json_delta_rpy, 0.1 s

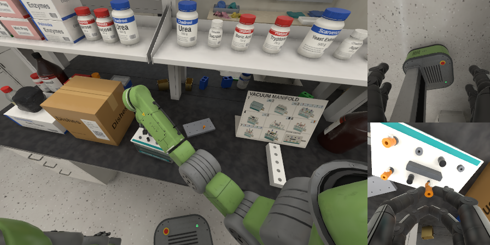R 558 89 1124, 30 -2 -95, 7 100 0, 7, tips 18 -11 147, 18 12 147, -18 5 146, -18 -6 146. L 98 436 694, -7 -28 -96, 97 -26 0, 126, tips 18 74 147, 18 -74 147, -18 -74 147, -18 74 147. Base. Head -8 51. Camera 107 -8 1685, 62 -9 -78, -14 -99 0

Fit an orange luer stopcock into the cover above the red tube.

{"right": {"position": {"x": -0.4, "y": 19.5, "z": -8.0}, "rotation": {"roll": 0.1, "pitch": 0.5, "yaw": -0.5}, "grip": 0.00}}
